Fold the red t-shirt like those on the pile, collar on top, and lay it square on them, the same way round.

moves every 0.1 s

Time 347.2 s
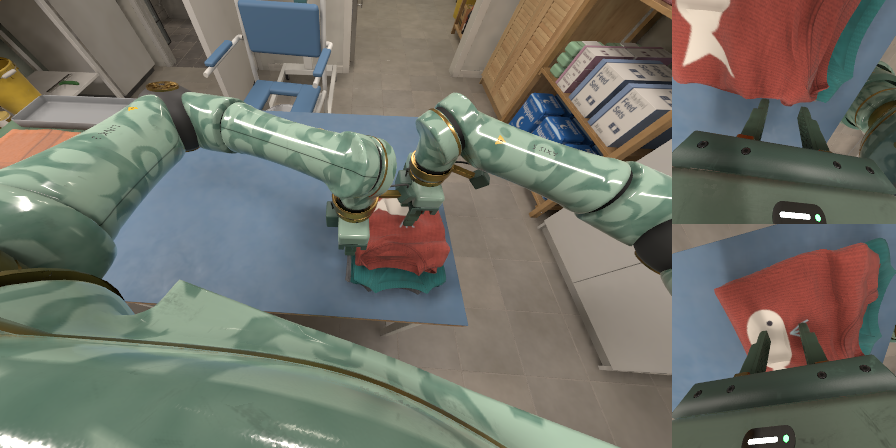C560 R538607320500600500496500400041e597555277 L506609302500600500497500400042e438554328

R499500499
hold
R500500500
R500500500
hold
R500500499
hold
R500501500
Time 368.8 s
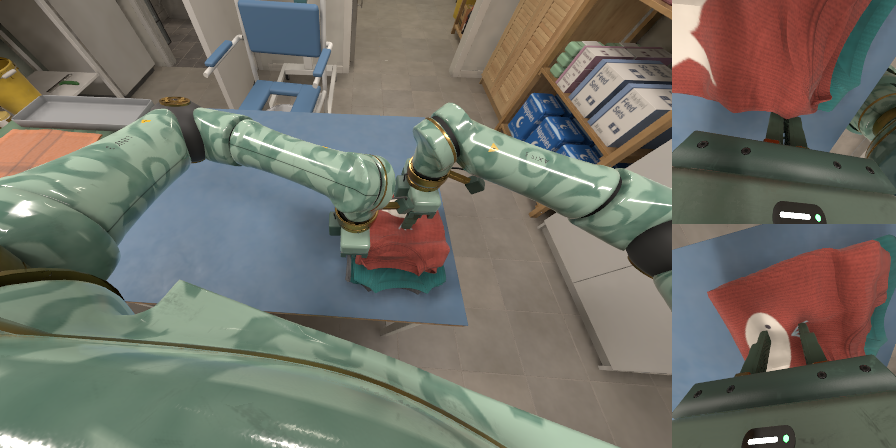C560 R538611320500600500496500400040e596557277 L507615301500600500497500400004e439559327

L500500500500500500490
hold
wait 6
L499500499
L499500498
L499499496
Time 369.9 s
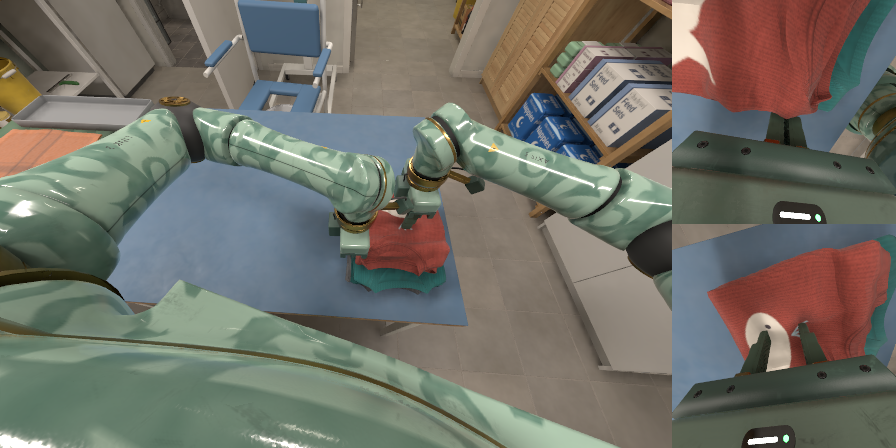C560 R538611320500600500496500400040e596557277 L507615301500600500497500400004e439559327

L499498495
L498498495
L498499494
L499499494
L500499494
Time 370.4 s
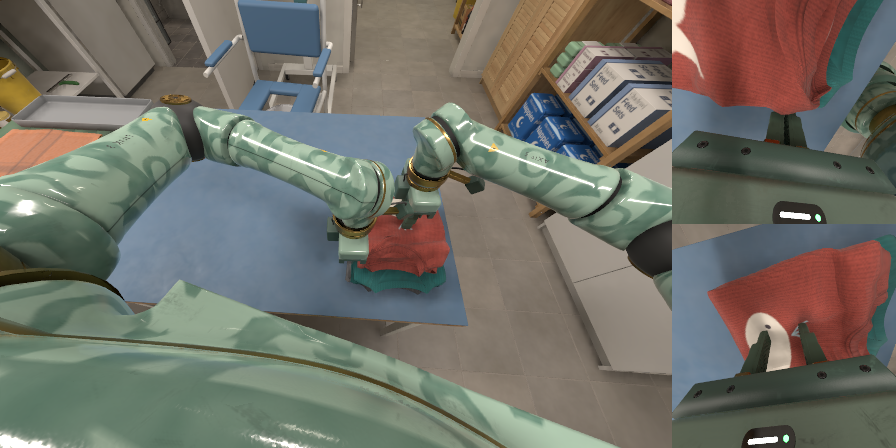C560 R538611320500600500496500400040e596557277 L506615298500600500497500400003e440558327

L500499494
L499499494
L499499494
L500500494
L500500494
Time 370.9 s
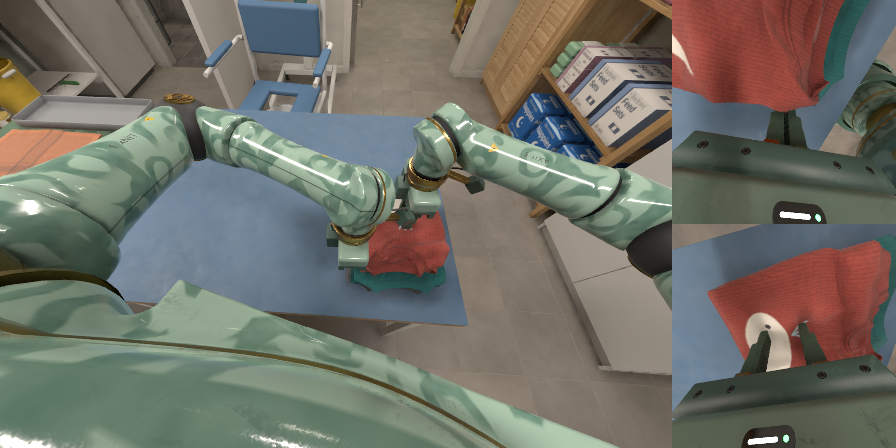C560 R538611320500600500496500400040e596557277 L506614295500600500497500400003e441558327

L500500493
L500499493
L500499494
L499500494
L499500494
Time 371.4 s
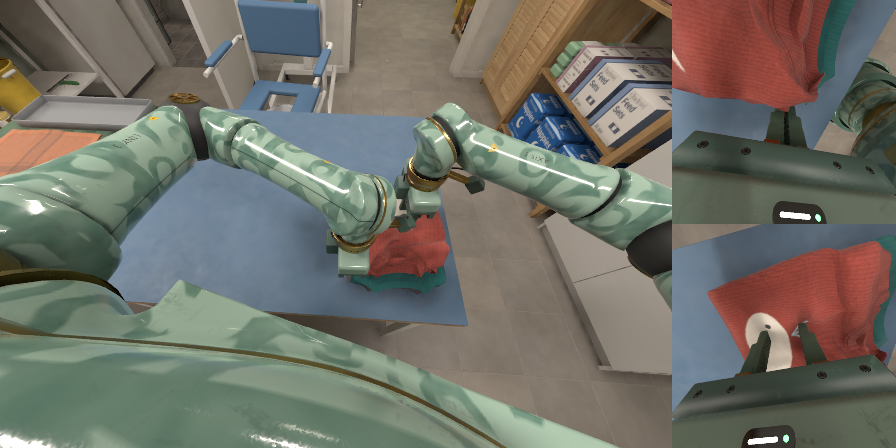C560 R538611320500600500496500400040e596557277 L506614292500600500497500400004e443558327

L500500494e502504499
L500500494
L500500493
L500499494
L500499495
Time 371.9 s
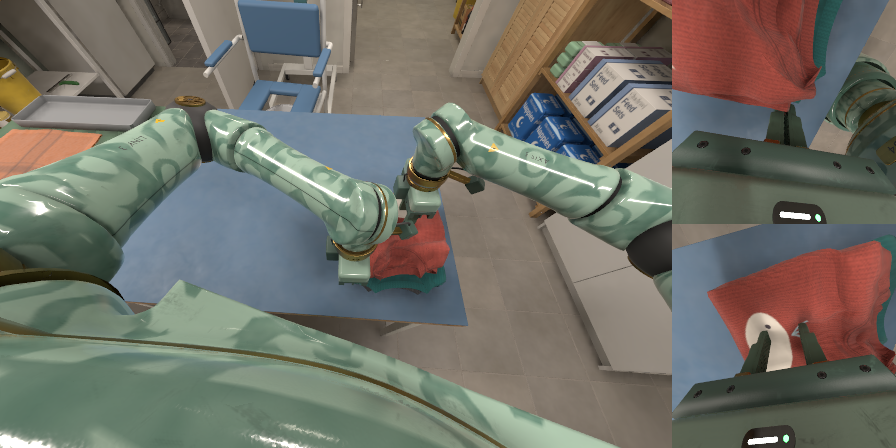C560 R538611320500600500496500400040e596557277 L506614289500600500497500400004e444559327

L500500495
hold
hold
hold
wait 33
L500499499500500500511
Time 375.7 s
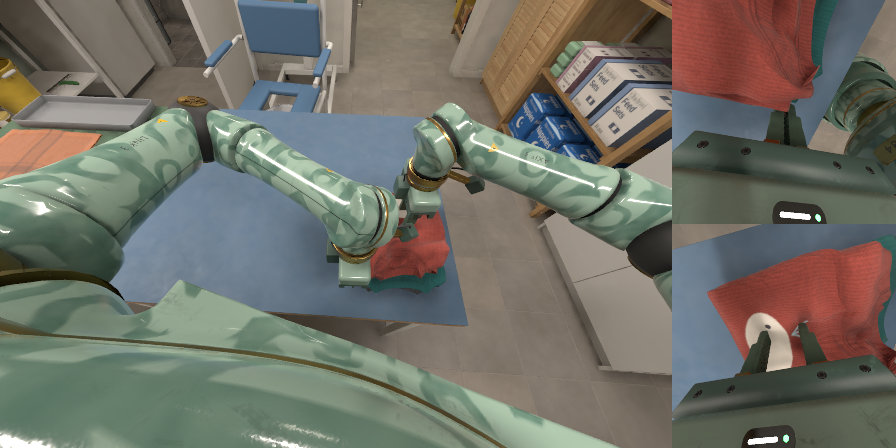C560 R538611320500600500496500400040e596557277 L506614288500600500497500400005e445559327

hold
hold
R499501499 L500500500
hold
hold
R500500500
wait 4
R500501499
hold
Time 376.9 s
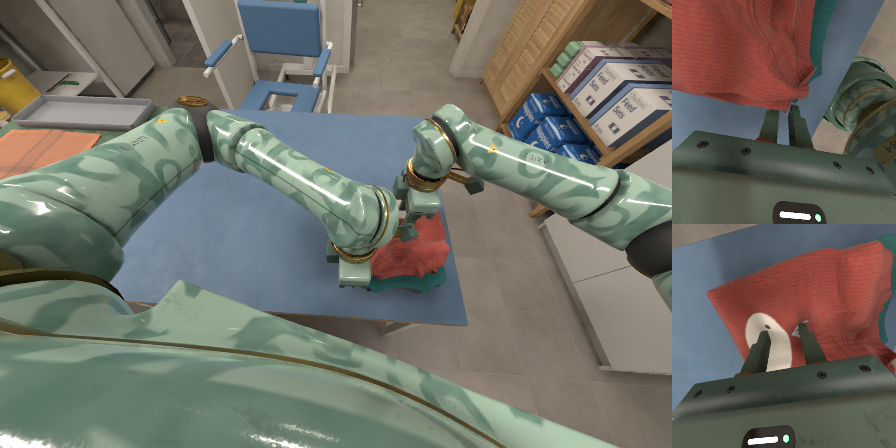C560 R538611320500600500496500400040e596557277 L506614288500600500497500400015e445559327

hold
R500500500
hold
hold
hold
hold
hold
R500501499
hold
hold
R500500500
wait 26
L500500499500500500510
L500499498
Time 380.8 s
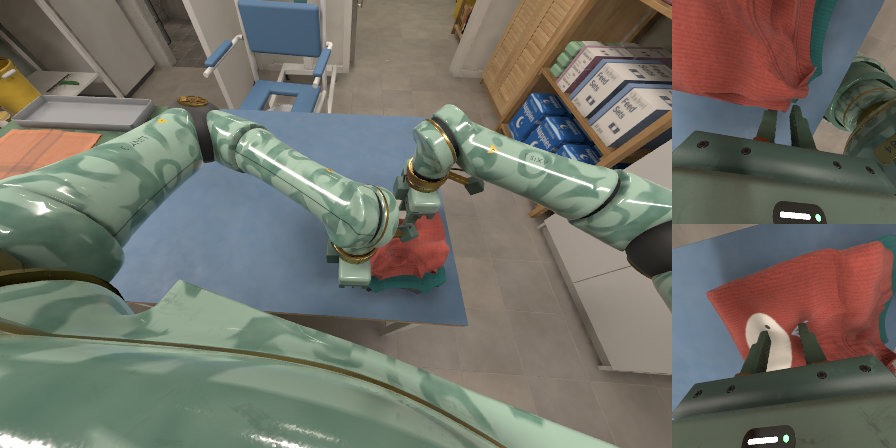C560 R538611320500600500496500400040e596557277 L506614288500600500497500400025e445559327

L499499497500500500508
L499498496
L500498496
hold
hold
